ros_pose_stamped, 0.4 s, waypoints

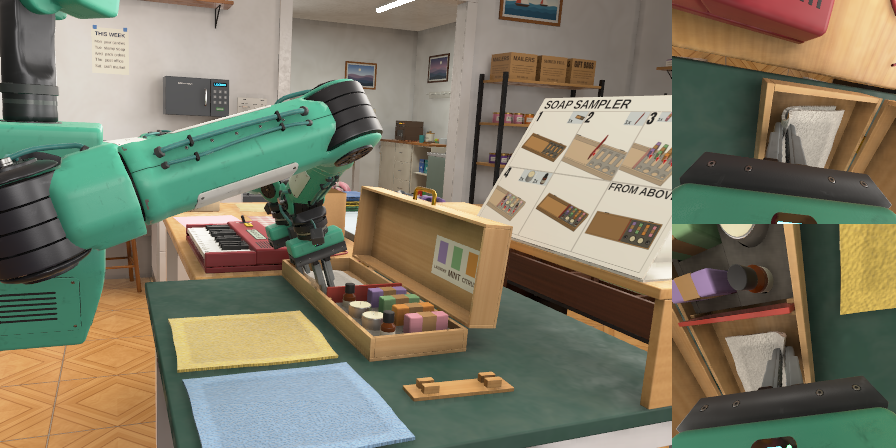R 576 148 33, 30 0 -95, -95 1 -30, 6. L 576 315 32, 30 -1 -95, 95 -1 30, 6. Base. Camera 153 -957 379, 36 92 -17, 93 -36 5
right_pose: {position: {x: 0.5762, y: 0.1480, z: 0.0330}, orientation: {x: -0.696, y: 0.701, z: -0.106, w: 0.111}}
right_gripper: {position: 0.0063}
left_pose: {position: {x: 0.5763, y: 0.3154, z: 0.0319}, orientation: {x: 0.703, y: 0.695, z: 0.106, w: 0.108}}
left_gripper: {position: 0.0057}
base: {forward: 0.0000, left: 0.0000, turn_left: 0.000}

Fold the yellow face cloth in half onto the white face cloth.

right_pose: {position: {x: 0.5795, y: 0.1476, z: 0.0337}, orientation: {x: -0.696, y: 0.701, z: -0.106, w: 0.110}}
right_gripper: {position: 0.0182}
left_pose: {position: {x: 0.5790, y: 0.3157, z: 0.0326}, orientation: {x: 0.703, y: 0.695, z: 0.105, w: 0.108}}
left_gripper: {position: 0.0185}
base: {forward: -0.0001, left: 0.0000, turn_left: 0.000}
